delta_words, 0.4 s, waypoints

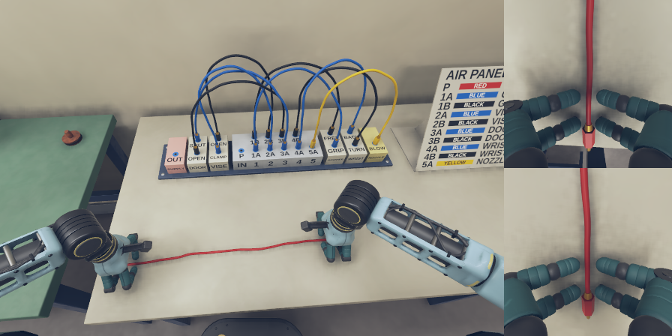R 203 652 227, 0 100 0, -7 0 100, 16, tips 19 -16 109, 19 16 109, -19 16 109, -19 -16 109. L -307 652 163, 0 100 0, 16 0 -99, 15, tips 19 16 109, 19 -15 109, -19 -16 109, -19 16 109. Base. Head 0 54. Camera 645, 0 81 58, 100 0 0

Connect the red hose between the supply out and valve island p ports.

R down 2 tipaway 0 close 9t500504501i500495501m500496501r500504501 L down 2 tipaway 0 close 8t500496501i500504501m500504501r500496501 B500500500
